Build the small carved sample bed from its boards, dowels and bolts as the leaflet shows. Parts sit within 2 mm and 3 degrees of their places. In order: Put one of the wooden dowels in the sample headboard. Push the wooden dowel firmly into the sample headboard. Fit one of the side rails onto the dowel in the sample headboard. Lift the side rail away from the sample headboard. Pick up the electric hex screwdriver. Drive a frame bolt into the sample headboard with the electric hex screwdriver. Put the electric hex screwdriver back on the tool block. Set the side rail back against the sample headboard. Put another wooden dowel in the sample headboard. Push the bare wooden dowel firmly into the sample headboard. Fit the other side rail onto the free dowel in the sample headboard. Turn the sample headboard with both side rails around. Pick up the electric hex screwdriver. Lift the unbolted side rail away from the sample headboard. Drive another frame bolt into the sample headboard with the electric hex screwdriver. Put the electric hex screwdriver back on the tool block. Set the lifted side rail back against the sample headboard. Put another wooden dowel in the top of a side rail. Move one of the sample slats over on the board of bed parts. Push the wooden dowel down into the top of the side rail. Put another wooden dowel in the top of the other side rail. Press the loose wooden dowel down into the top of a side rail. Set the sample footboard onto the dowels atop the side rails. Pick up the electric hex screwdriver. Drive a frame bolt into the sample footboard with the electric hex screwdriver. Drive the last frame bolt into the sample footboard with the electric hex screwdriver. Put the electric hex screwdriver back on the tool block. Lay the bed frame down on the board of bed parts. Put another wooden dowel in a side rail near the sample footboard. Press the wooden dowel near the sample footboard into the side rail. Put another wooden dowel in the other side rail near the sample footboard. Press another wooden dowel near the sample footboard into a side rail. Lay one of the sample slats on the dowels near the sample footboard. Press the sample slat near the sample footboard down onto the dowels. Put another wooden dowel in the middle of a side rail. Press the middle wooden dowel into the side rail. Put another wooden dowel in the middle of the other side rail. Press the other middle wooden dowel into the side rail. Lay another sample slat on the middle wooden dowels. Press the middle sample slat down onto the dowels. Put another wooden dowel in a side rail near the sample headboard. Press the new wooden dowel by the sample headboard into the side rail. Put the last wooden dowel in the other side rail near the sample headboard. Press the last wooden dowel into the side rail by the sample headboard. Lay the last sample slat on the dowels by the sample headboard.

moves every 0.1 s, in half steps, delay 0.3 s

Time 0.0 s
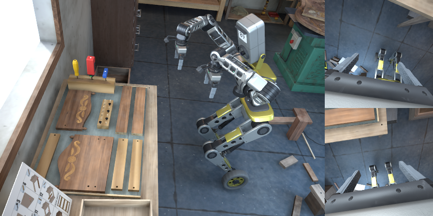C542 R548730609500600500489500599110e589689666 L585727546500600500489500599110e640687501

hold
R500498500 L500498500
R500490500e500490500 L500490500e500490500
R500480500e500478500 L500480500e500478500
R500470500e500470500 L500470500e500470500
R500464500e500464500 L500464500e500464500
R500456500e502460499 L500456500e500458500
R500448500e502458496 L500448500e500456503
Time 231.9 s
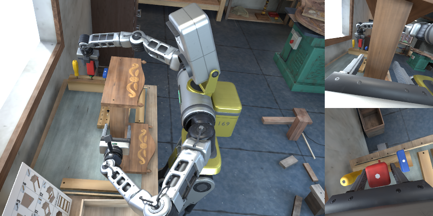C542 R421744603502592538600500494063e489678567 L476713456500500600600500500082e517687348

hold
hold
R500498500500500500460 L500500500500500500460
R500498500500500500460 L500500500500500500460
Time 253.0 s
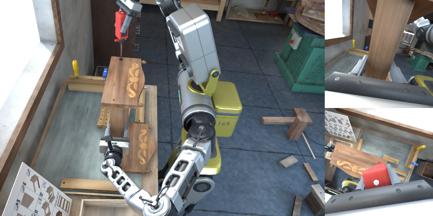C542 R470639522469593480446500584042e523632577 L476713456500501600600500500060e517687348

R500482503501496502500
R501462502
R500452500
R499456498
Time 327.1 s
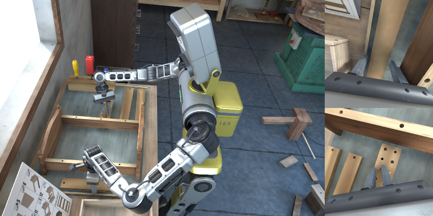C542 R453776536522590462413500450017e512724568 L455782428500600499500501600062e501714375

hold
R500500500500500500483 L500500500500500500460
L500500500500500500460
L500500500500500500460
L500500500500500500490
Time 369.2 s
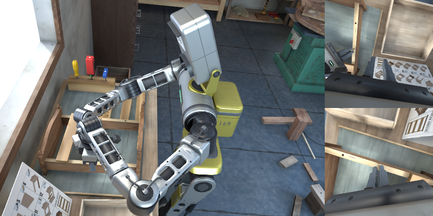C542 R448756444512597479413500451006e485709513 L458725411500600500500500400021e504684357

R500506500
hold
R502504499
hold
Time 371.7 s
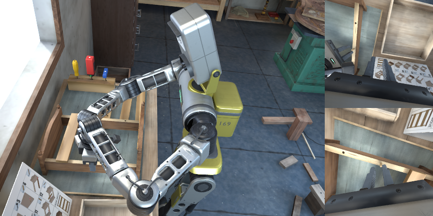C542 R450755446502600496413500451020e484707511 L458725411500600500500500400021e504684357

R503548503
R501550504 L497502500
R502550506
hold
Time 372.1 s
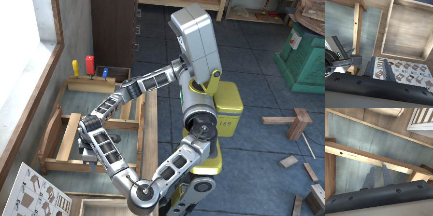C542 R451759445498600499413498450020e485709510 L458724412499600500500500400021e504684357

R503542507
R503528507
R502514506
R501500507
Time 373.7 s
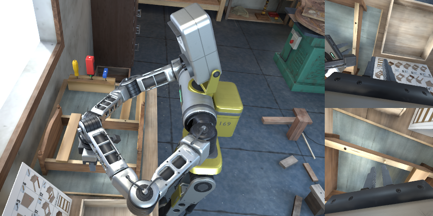C542 R451754452501600499416500446017e483707518 L458725411500600500500500400021e504683357

R502506624495464491500
R504506623497464493500
R504506623497464493500
R502504621497464493500
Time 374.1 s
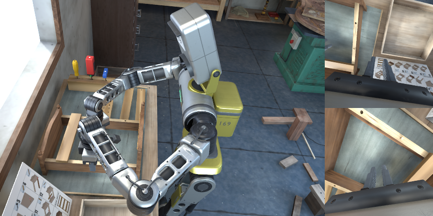C542 R452754480507600497434502425017e486709542 L458725411500600500500500400021e504684357

R504506623497466493500
R504512623495466491500
R502520621495464491500
R501528620497464493500
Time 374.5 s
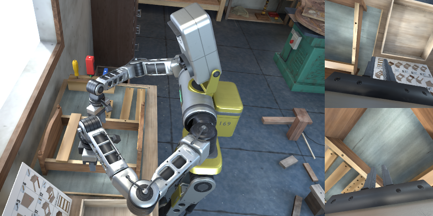C542 R453755507513599497457503410017e494706562 L458725411500600500500500400021e504684357

R501532617498466494500
R504532610498468494500
R502530598498472494500
R501524571499480496500
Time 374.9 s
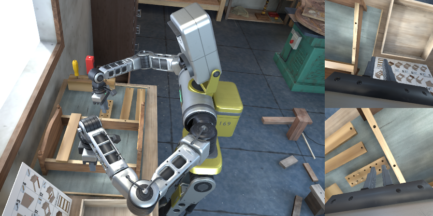C542 R453760531520598497479502402017e503704574 L458725411500600500500500400021e504684357

R501514546499486498500
R500506523499492498500
hold
hold
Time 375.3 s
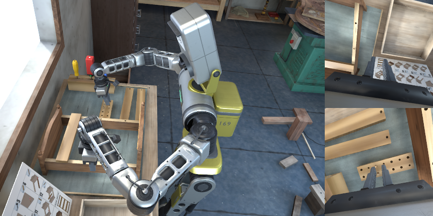C542 R454765550524597500497500400017e507703578 L458725411500600500500500400021e504684357

hold
hold
R500514500
R499530498
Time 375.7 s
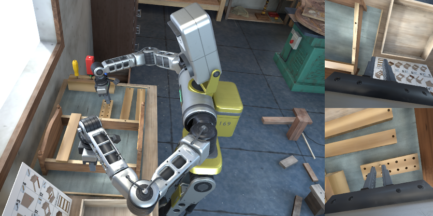C542 R454766551524597500499500400017e507703578 L458725411500600500500500400021e504684357

R499540498
R499542498
R500534500
R500520500
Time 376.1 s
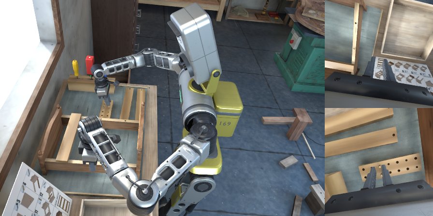C542 R453771551524597500499500400017e506705577 L458725411500600500500500400021e504684357

R500510500501500502500
hold
hold
hold
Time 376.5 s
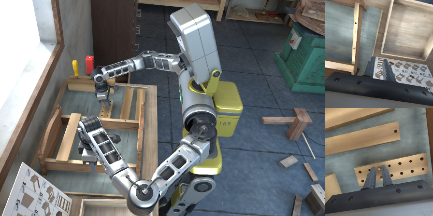C542 R453776551524597500499500400017e506707576 L458725411500600500500500400021e504684357

R500498500500500500483
hold
hold
hold
hold
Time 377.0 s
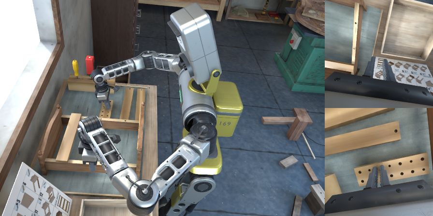C542 R453776551524597500499500400006e506707576 L458725411500600500500500400021e504684357

hold
hold
hold
hold
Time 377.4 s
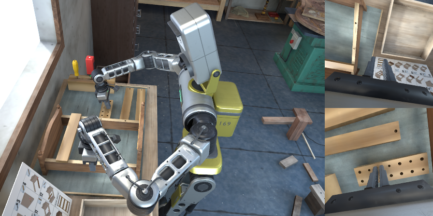C542 R453776551524597500499500400006e506707576 L458725411500600500500500400021e504684357

hold
hold
hold
hold
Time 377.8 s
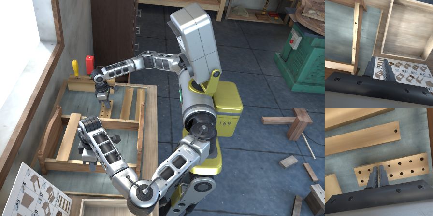C542 R453776551524597500499500400006e506707576 L458725411500600500500500400021e504684357

hold
hold
R500488500
R500474497
R500456490499504498500e496480508
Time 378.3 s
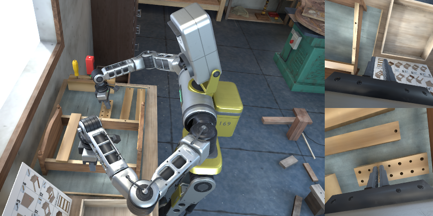C542 R453776551524597500499500400006e506707576 L458725411500600500500500400021e504684357

R497444477499510498500e491476505
R492442452500520500500
R491444428500528500500
R488450405499536498500
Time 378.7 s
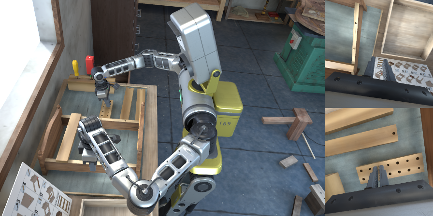C542 R453769550524597499497500400006e505703577 L458725411500600500500500400021e504684357

R486456393499542498500
R487466398500542500500
R487478410500538500500
R490494436500526500500
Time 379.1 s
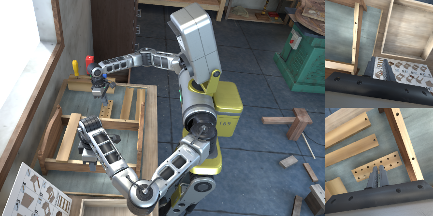C542 R451757532524597493474500404006e499703571 L458725411500600500500500400021e504684357

R494510464500516500500
R497516484
R499516496
hold
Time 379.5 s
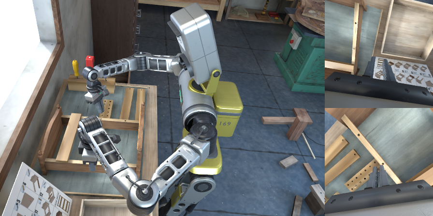C542 R448754514521597488450500413006e494705564 L458725411500600500500500400021e504684357

hold
R500500500
hold
hold
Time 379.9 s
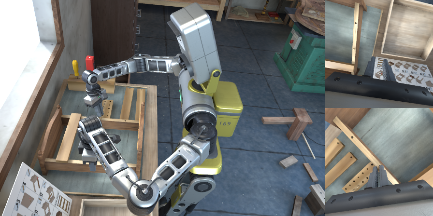C542 R448756514521597488450500414006e494706563 L458725411500600500500500400021e504684357

R500502500
hold
R500504500
R500508500
R500508500
R500508500
hold
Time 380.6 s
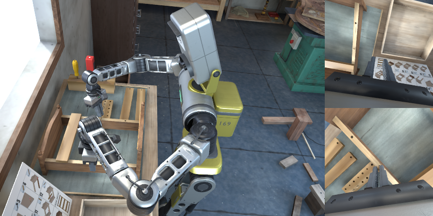C542 R448757514521597488450500414006e495706563 L458725411500600500500500400021e504684357

hold
hold
R500500500
hold
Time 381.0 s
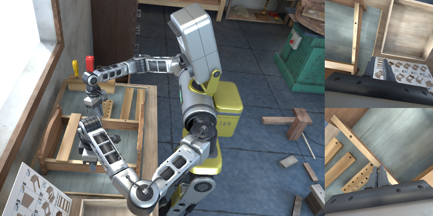C542 R448758513521597488450500414006e495707563 L458725411500600500500500400021e504684357

hold
hold
R500500500500500500514
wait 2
R500498500501500502500
R498494501501500504500
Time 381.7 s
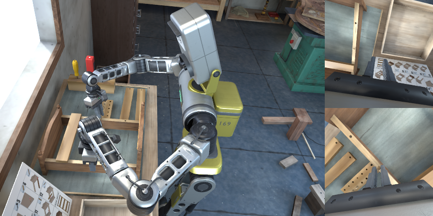C542 R448758513521597488450500414020e495707563 L458725411500600500500500400021e504684357

R500488503503502507500
R498484501505502509500
R498486501503500507500
R498490501504500505500
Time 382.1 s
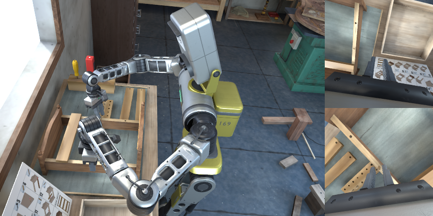C542 R448757514519598489450500414020e495706564 L458725411500600500500500400021e504684357

R495494497506500508500
R494498489507500512500
R494506487507500515500
R494514487510500515500
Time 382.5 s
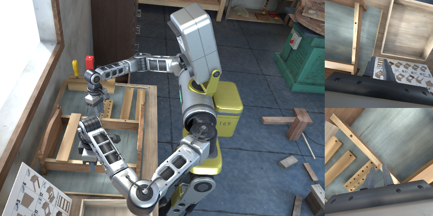C542 R448754514513599492449500414020e495705565 L458725411500600500500500400021e504684357

R494524489509500511500
R497530493503500507500
R497538497501500504500
R500548497
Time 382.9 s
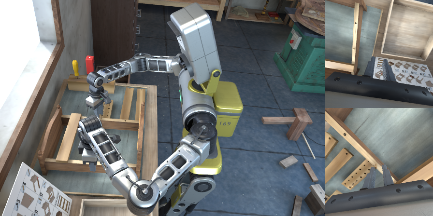C542 R446756511502600499449500414021e495706564 L458725411500600500500500400021e504683357

R499550498
R502550499
hold
hold
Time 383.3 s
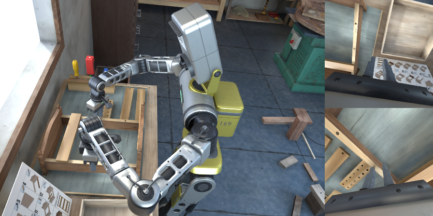C542 R446759510499600501449500414021e495707563 L458725411499600500500500400021e504683358

R504532502
R504516502
R504502502
R503488503
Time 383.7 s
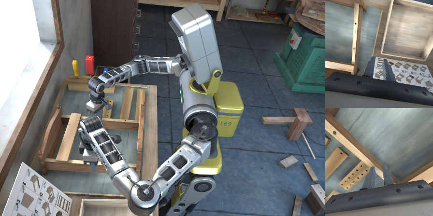C542 R445760510499600501449500414020e495708562 L458725411499600500500500400021e504684357

R503484503
R500490500
hold
hold
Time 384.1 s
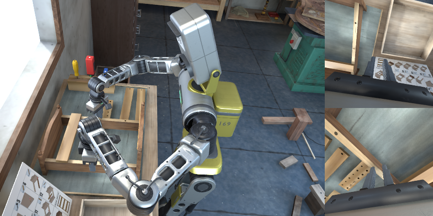C542 R446758511500600500449500414020e495707563 L458725411500600500500500400021e504684357

R504492505500502500540
R507484512499506498540
R518484532496516498540
R530490553495530497500
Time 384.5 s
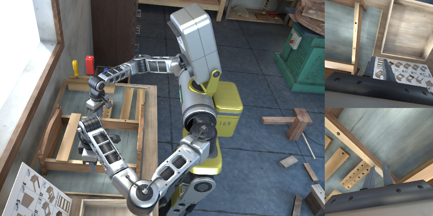C542 R446757511500600500449500414022e495707564 L458725411500600500500500400021e504683357

R545504579492544496500
R555516597491554495500
R559522606489558493500
R561526608489558493500
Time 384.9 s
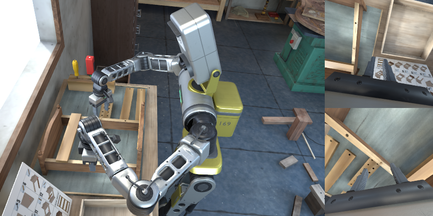C542 R453755522501600495431498428062e504705575 L458725411500600500500500400021e504684357

R559534606489558493500
R556540601489556493500
R551544592491552495500
R545546582492544496500
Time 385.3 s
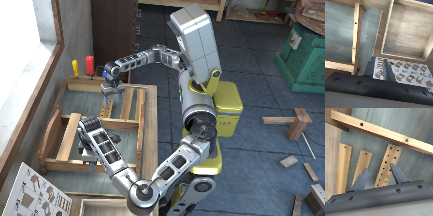C542 R464760543502599487408497460062e526699591 L458725411500600500500500400021e504684357

R533536561495532497500
R521524539497522497500
R511512520
R504504505500502500500
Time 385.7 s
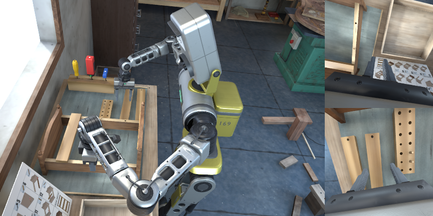C542 R475770563500598480400499496062e539690597 L458725411500600500500500400021e504684357

hold
hold
R500508503507500499500
R499518506517500499500
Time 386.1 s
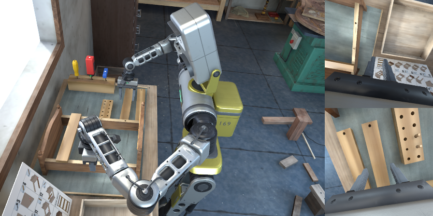C542 R477772566499598479400500504062e541688597 L458725411500600500500500400021e504684357

R502530509522500498500
R502538509524500498500
R502540509520500499500
R501536504510500500500
